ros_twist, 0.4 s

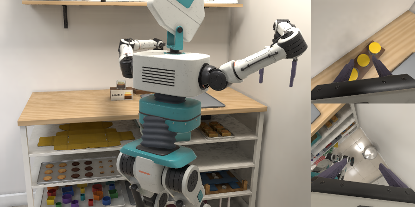R 340 -399 234, 0 0 -100, 0 -100 0, 128. L 703 460 122, 48 14 -86, 28 -96 0, 71. Base. Camera -1274 -777 560, 81 53 -27, 55 -84 1

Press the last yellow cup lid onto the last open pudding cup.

right_twist: {linear: {x: 0.000, y: 0.000, z: 0.000}, angular: {x: 0.00, y: 0.00, z: 0.00}}
right_gripper: {position: 0.128}
left_twist: {linear: {x: -0.149, y: -0.043, z: 0.099}, angular: {x: 0.00, y: 0.00, z: 0.00}}
left_gripper: {position: 0.071}
cmd_vel: {linear: {x: 0.000, y: 0.000}, angular: {z: 0.000}}
